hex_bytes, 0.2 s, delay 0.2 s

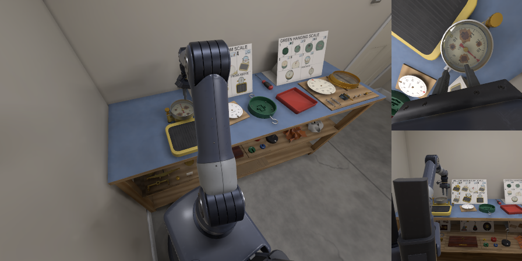R -31 537 641, 1 100 -1, -97 2 23, 38. Base. Camera 675, 0 79 61, 100 0 0

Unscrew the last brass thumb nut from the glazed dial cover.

8E98907F38017EDC86A6B800800800
